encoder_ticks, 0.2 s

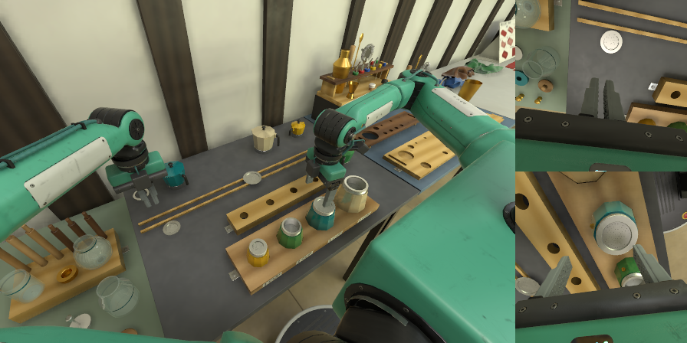R joints 92 33 -88 130 -87 91 21, 391 -78 132, 0 0 -100, -97 23 0, 86. L joints 118 55 -118 103 104 -83 43, 571 331 177, -1 1 -100, -1 -100 -1, 8. Torso joints 583. Base. Camera 109 314 619, 62 -40 -68, -55 -84 0
3094,2420,1041,3531,1054,3080,2289,86,3392,2673,711,3223,3236,1098,2539,8,583,0,0,2048

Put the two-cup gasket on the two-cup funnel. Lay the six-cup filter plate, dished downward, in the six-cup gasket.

3097,2399,1037,3429,1053,3079,2208,86,3363,2638,702,3151,3237,1126,2613,9,582,0,0,2048
